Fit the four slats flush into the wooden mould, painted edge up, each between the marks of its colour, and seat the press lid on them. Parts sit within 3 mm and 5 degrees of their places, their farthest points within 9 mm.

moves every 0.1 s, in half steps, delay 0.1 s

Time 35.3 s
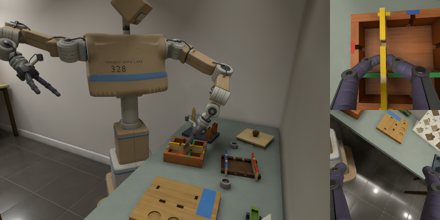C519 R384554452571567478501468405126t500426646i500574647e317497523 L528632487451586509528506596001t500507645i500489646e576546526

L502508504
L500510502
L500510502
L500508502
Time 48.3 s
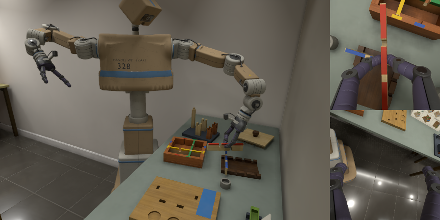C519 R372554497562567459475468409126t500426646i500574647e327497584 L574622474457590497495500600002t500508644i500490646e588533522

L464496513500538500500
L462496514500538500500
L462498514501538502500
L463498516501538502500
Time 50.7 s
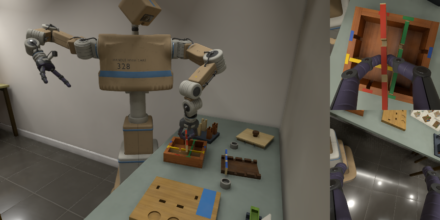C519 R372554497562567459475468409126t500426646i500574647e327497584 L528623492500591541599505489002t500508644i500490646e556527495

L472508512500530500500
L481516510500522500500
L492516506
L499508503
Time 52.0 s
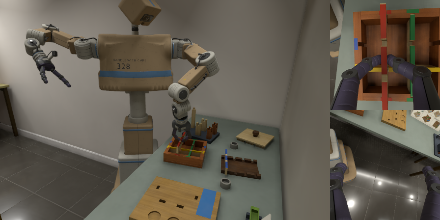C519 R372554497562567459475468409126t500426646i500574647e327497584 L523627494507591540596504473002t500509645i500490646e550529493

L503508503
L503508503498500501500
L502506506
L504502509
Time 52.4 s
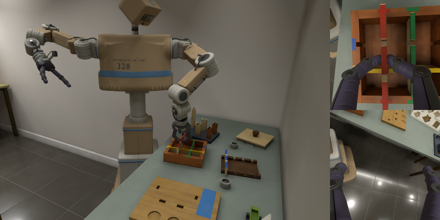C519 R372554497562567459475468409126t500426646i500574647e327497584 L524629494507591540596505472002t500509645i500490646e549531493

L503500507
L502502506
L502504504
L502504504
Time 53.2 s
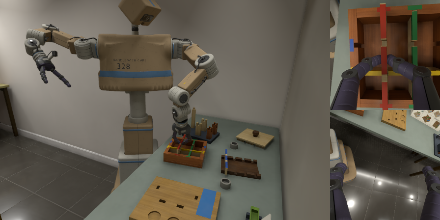C519 R372554497562567459475468409126t500426646i500574647e327497584 L524632494507591540596505472002t500509645i500490646e549533493

L501508502
L503508501e490502496
L503510501
L501510502
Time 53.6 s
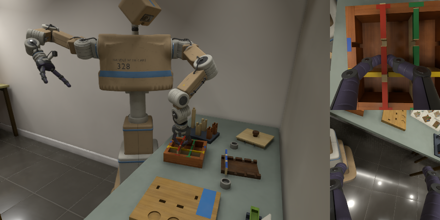C519 R372554497562567459475468409126t500426646i500574647e327497584 L524634494507591540596505472002t500509645i500490646e548533493

L502510504
L501508502
L501508502
L501510502
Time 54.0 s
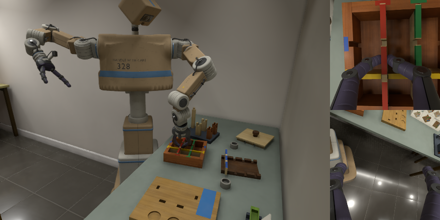C519 R372554497562567459475468409126t500426646i500574647e327497584 L523637494507591540596505472002t500509645i500490646e546535493

L503510501
L503508501
hold
hold
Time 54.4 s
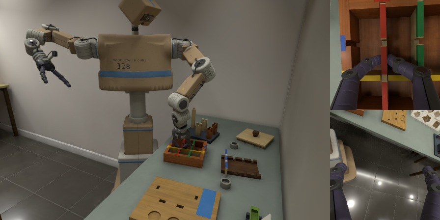C519 R372554497562567459475468409126t500426646i500574647e327497584 L524638494507591540596505472002t500509644i500490645e546536493

Lt500481490i500531481
L502500504t500493497i500512495
Lt500501500i500499500
L502494504t500503500i500497500
L503476503t500505500i500496500
L507454501498500501500t500508500i500493500
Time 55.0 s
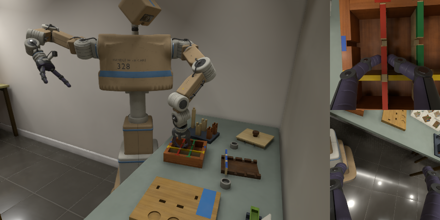C519 R372554496562567459475468409126t500426646i500574647e327497584 L524638495507591540596505472008t500512645i500487646e546536493

L527444491488498503500t500507501
L549450483478498505500
L564470477470498506500
L572486474466498508500
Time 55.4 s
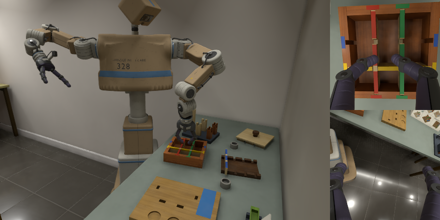C519 R372554497562567459475468409126t500426646i500574647e327497584 L530628491505595529596504473021t500519646i500481646e557528495

L573496473465498509500
L575498472465498509500e585482562
L573498473465500509500
L573498471465500509500
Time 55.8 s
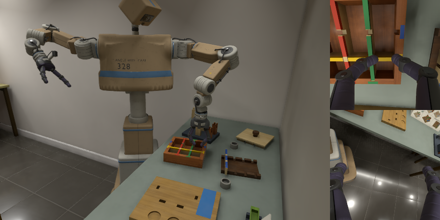C519 R372554497562567459475468409126t500426646i500574647e327497584 L547627484498600501596503473022t500519646i500481646e581523511

L573498471465498509500
L573498473465498509500
L573500473464498507500
L571500472464498507500
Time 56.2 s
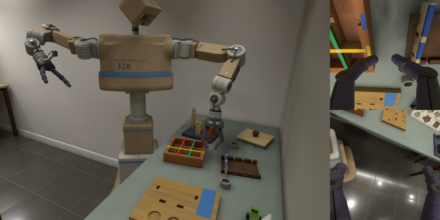C519 R372554497562567459475468409126t500426646i500574647e327497584 L563627476492597475596501473022t500519646i500481646e593524528

L571502472465498509500
L567506474466498508500
L545518483476498504500
L523528492486500502500
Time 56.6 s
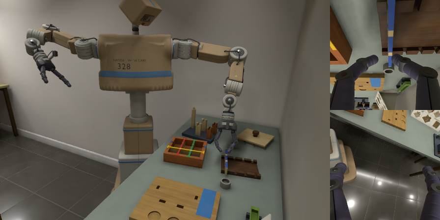C519 R372554497562567459475468409126t500426646i500574647e327497583 L576629471488588455597500475022t500519646i500481646e598527539

L506520498
hold
hold
hold
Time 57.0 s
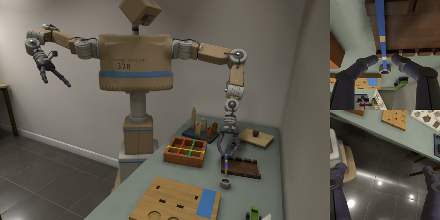C519 R372554496562567459475468409126t500426646i500574647e327497583 L577632470488587453597500474022t500519646i500481646e597529539

hold
hold
L499516503t500496500i500504500
L497532503501498502500
L496532502t500495500
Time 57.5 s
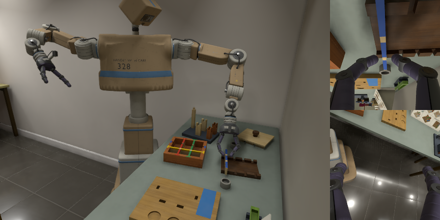C519 R372554497562567459475468409126t500426646i500574647e327497583 L577634470488587453597500474020t500518646i500482646e597529538

L498522501t500495500i500504500
L501512502t500496500i500504500
L501504502t500495500i500504500
Lt500496500i500504500
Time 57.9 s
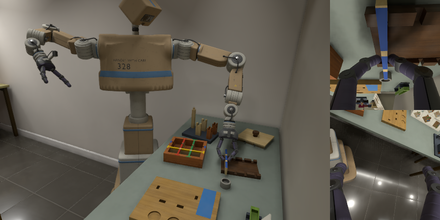C519 R372554497562567459475468409126t500426646i500574647e327497583 L576639470487587453597501475009t500512646i500486646e595533536

L499494503t500499500i500499500
L499486503t500490495i500515493
L500478500t500480489i500530483
L500476500t500474483i500539473
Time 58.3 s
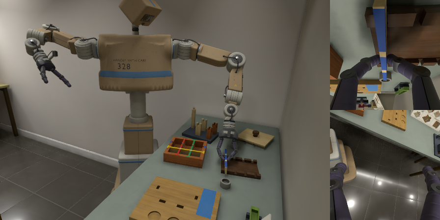C519 R372554497562567459475468409126t500426646i500574647e327497583 L576639470487587453597501475005t500509646i500488646e596532536

L498480501i500538475
L501486502t500474484i500538475
L501490502t500475485
hold
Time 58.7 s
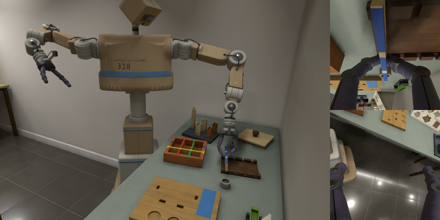C519 R372554497562567459475468409126t500426646i500574647e327497583 L576635470488587453597500475002t500508645i500489645e597530538

hold
hold
L499472503
L497448503500504500500
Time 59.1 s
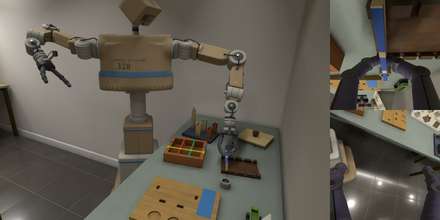C519 R372554497562567459475468409126t500426646i500574647e327497583 L576633470488587453597501475002t500508645i500489645e597529539

L488442512500516500500
L475452517500528500500
L467470520502534499500
L464488524503538501500
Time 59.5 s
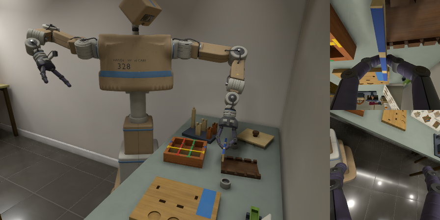C519 R372554497562567459475468409126t500426646i500574647e327497584 L573624473482587455593500462002t500508645i500489645e599525543

L465494526503540501500
L466496523500538500500
L464496524500538500500
L464496524503538501500
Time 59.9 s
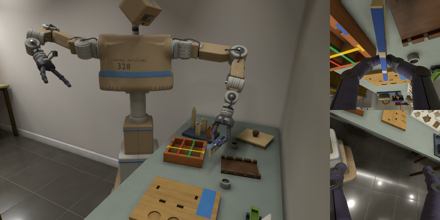C519 R372554497562567459475468409126t500426646i500574647e327497583 L565623477470588463578500438002t500508645i500489645e599524544

L464496524503538501500
L466496523502538499500
L464496524502538499500
L464496524501538502500
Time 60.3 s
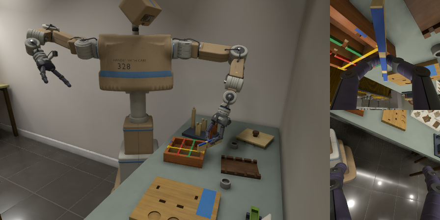C519 R372554497562567459475468409126t500426646i500574647e327497583 L556622483460588476555502416002t500508645i500489645e599524541

L464496524501538502500
L464498524502540499500
L464500522502538499500
L464500522503538501500
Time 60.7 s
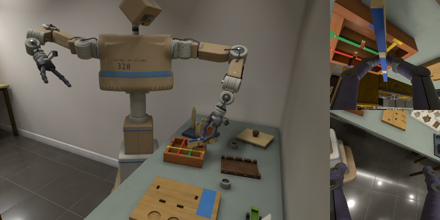C519 R372554497562567459475468409126t500426646i500574647e327497583 L550622488455588487532502405002t500508645i500489645e597524537

L464498524503540501500
L464498524503540501500
L462500523501538502500
L462500523501538502500
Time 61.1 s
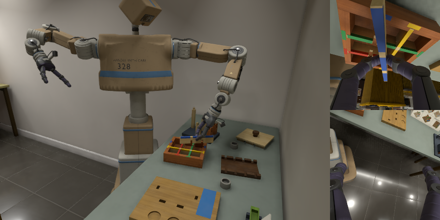C519 R372554497562567459475468409126t500426646i500574647e327497584 L542623493453588502504504400002t500508645i500489645e594524530

L464500524502538499500
L466502521502536499500
L471510519503530501500
L480516515503522501500
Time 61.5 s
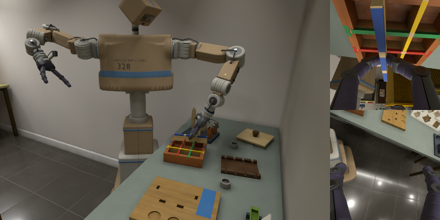C519 R372554497562567459475468409126t500426646i500574647e327497584 L534624498455588517475505403002t500508645i500489645e589525520

L491514508500512500500
L498510505
hold
L501502502
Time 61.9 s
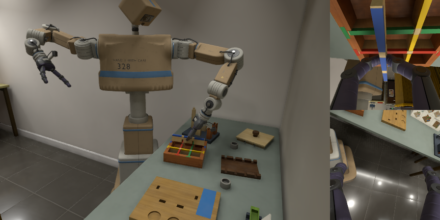C519 R372554497562567459475468409126t500426646i500574647e327497584 L532627499456588519469506405002t500508645i500489645e587526518

hold
hold
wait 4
L503498501i500538474
hold
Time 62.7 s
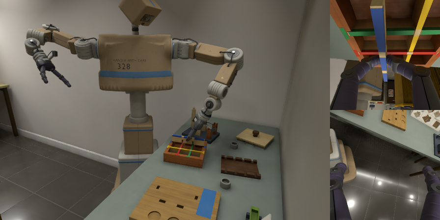C519 R372554497562567459475468409126t500426646i500574647e327497584 L532627499456588519470505405002t500508645i500489645e587527518

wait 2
L502500504
L502502506
L502504504
L502508504
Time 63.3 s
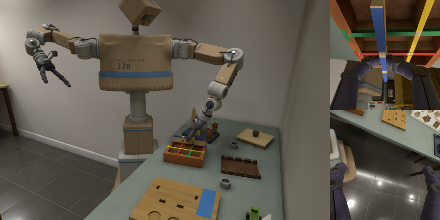C519 R372554497562567459475468409126t500426646i500574647e327497584 L533628499456588519470505405002t500508645i500489645e587527518

L499506503e499514503
L495504504
L495502504
L495502504
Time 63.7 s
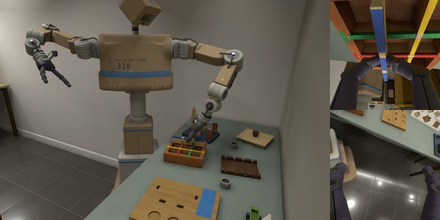C519 R372554497562567459475468409126t500426646i500574647e327497584 L532629499456588519470505405002t500508645i500489645e587529519

hold
L499502503
L501504502
L503506501
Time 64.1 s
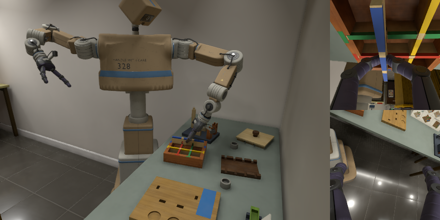C519 R372554497562567459475468409126t500426646i500574647e327497584 L532630499456588519470505405002t500508645i500489645e586530518

L503508501
L501510502
L501510502
L501508502
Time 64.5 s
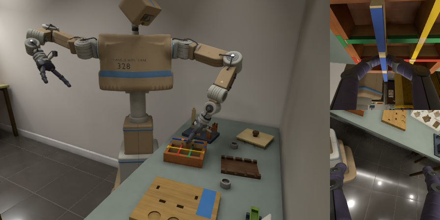C519 R372554497562567459475468409126t500426646i500574647e327497584 L532632499456588519470506405002t500508645i500489645e586531518

L501508502
L501508502
L501510502
L501510502
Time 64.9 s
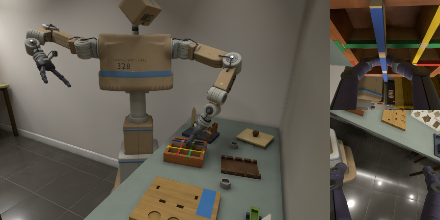C519 R372554497562567459475468409126t500426646i500574647e327497584 L532635499456588519470506405002t500508645i500489645e585532518

L501508502
L501508502
L501510502
L501510502
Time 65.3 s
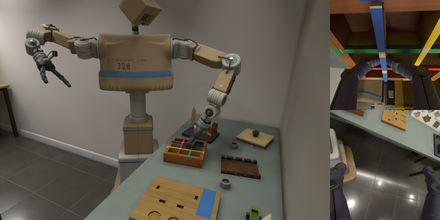C519 R372554497562567459475468409126t500426646i500574647e327497584 L532637499456588519470506405002t500508645i500489645e584534517

L501506502
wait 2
Lt500487494i500522489
L501500502t500499500i500501500
L501498502t500502500i500498500
L501494502t500504500i500497500
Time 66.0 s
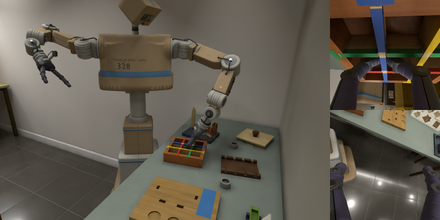C519 R372554497562567459475468409126t500426646i500574647e327497583 L532638499456588519470505405003t500508645i500488646e584535517

L501470502t500512500i500490500
L506446504501498497500t500525500i500477500
L532434515502490490500t500520501i500482501
L563442525504482483500
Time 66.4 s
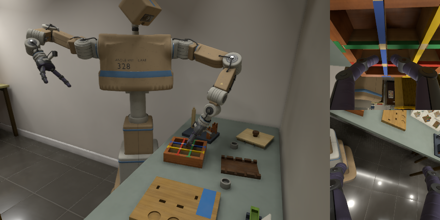C519 R372554496562567459475468409126t500426646i500574647e327497584 L533633499457588519470506405028t500523646i500477646e586531518

L587462535505476476500i500497500
L595486540508474473500
L600496540507474471500
L596498537507474471500
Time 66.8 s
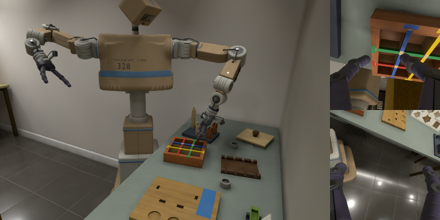C519 R372554497562567459475468409126t500426646i500574647e327497583 L552625507470594516490513401050t500534646i500467646e596523532

L596498537507474471500
L597498539507474471500
L600498540507474471500
L599498538507474471500
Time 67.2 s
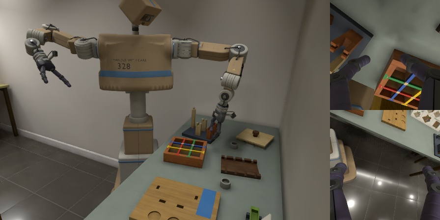C519 R372554497562567459475468409126t500426646i500574647e327497583 L573625514487598516513518402050t500534646i500467646e599522542

L599498538506474469500
L599498538506472469500
L596498537505474472500
L596498537505474472500
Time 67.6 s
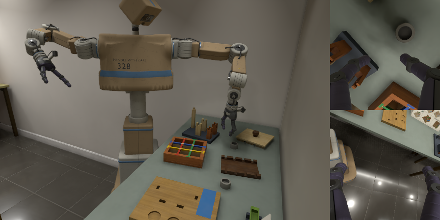C519 R372554497562567459475468409126t500426646i500574647e327497583 L595625522504598520536517408050t500534646i500467646e601522548

L596498537506474469500
L595498536506474469500
L599498538506472469500
L596500537507474471500
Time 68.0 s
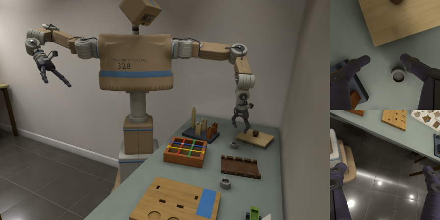C519 R372554497562567459475468409126t500426646i500574647e327497583 L616625530520594527556511418050t500534646i500467646e601523550

L595500536505474472500
L591500531505476472500
L567512524504482479500
L536524513503490486500
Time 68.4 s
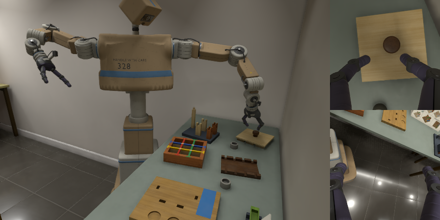C519 R372554497562567459475468409126t500426646i500574647e327497583 L636626538532588536572502430050t500534646i500467646e600526545

L516518506
hold
L498498501
hold
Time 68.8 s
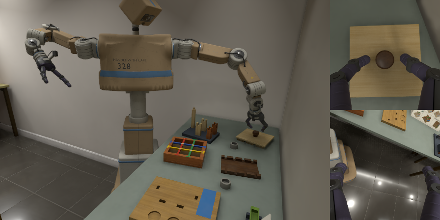C519 R372554496562567459475468409126t500426646i500574647e327497583 L640629539534586538574500433050t500534646i500467646e599528543

hold
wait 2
L496498500
hold
hold
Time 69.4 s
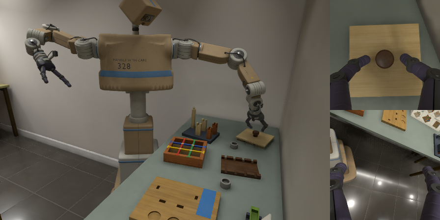C519 R372554497562567459475468409126t500426646i500574647e327497583 L640629538534586537574500433050t500534646i500467646e599528543

L499496503
hold
L499506503
L501520502
L501528502498502501500
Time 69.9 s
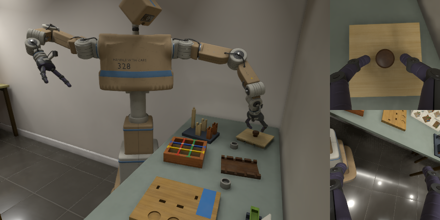C519 R372554497562567459475468409126t500426646i500574647e327497583 L640630538534586537574500433050t500534646i500467646e599528542

L499524503
L499516503
L499508503
L499502503
